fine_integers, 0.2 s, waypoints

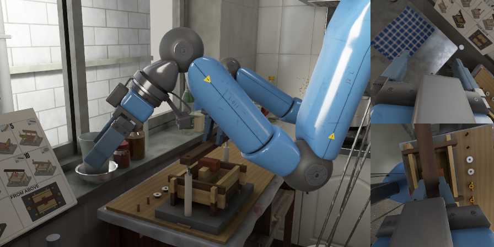R 432 17 204, 3 45 -89, 100 -5 1, 29. L 476 465 305, 55 34 -76, 53 -85 0, 94. Base. Camera 97 915 496, 42 -88 -24, -90 -43 1
43227,1745,20400,-20108,-19209,-4929,2928,47577,46500,30518,-26799,-7604,-9799,9400,0,0,0

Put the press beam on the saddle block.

43235,1761,19777,-20110,-19205,-4933,7,47566,46503,30527,-26796,-7601,-9798,9400,7,10,2
